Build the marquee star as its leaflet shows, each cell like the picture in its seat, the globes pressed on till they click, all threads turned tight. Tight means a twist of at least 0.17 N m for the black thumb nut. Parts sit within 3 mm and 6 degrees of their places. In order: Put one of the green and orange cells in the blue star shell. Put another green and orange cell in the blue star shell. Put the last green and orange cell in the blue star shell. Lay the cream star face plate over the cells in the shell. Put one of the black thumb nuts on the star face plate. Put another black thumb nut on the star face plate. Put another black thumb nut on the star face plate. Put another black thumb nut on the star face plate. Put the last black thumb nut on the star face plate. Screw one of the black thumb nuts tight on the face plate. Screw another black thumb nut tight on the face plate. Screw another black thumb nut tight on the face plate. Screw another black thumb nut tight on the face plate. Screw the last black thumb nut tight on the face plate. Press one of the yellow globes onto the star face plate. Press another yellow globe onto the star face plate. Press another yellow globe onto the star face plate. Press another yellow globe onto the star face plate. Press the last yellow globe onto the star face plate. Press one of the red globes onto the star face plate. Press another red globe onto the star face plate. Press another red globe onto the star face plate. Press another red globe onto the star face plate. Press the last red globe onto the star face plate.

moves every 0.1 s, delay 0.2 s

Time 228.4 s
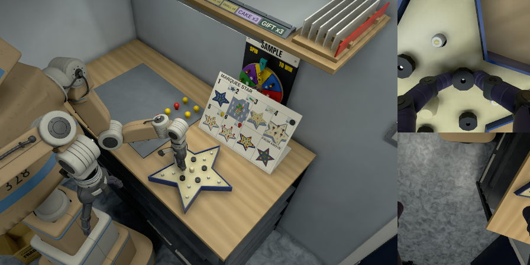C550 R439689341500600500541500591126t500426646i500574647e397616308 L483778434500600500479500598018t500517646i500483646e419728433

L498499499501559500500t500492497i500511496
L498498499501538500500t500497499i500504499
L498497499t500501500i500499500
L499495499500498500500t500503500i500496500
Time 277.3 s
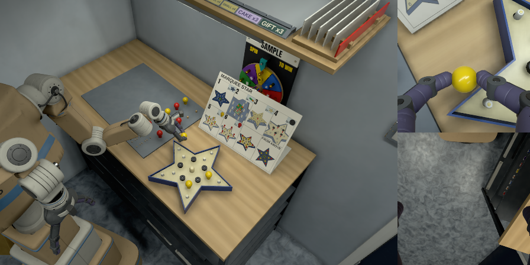C550 R419698332500600500541500591126t500426646i500574647e377626299 L484766459554583513522501403023t500520645i500481646e396740436

L482500433499511500500
L483500438499509501500
L486502452500506501500
L490503470499504500500
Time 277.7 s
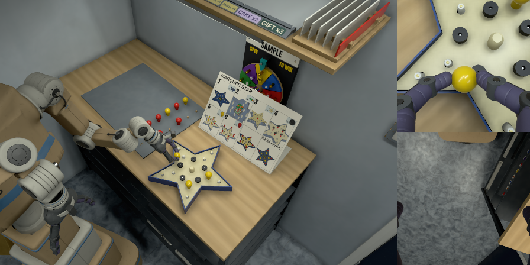C550 R419698333500600500541500591126t500426646i500574647e377626299 L478767433555584505508500400023t500520645i500481646e391739449

L494501484499502500500
L496499492
hold
hold
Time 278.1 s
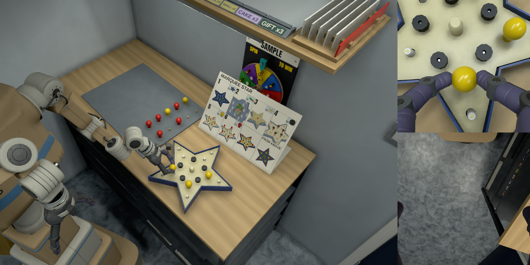C550 R419698332500600500541500591126t500426646i500574647e377626299 L475769424554584502504500400023t500520645i500481646e393738452

L499499500
L499500500
L499501499
L498502499
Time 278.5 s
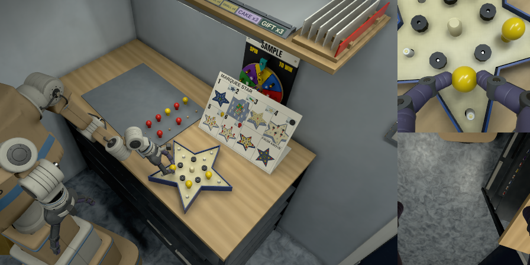C550 R419698333500600500541500591126t500426646i500574647e377626299 L475769425554584502504500400023t500520645i500481646e392739451

L498503500
L499504500
hold
hold
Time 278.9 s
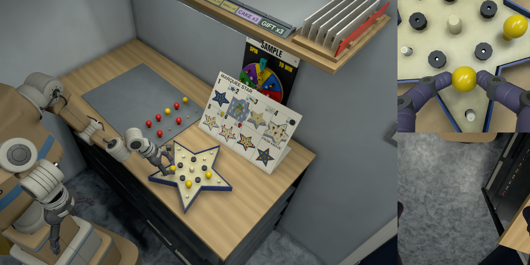C550 R419698333500600500541500591126t500426646i500574647e377626299 L475771424554584502504500400023t500520645i500481646e390740447

L498498500
hold
Lt500484494i500524489
L499501499t500471485i500541474
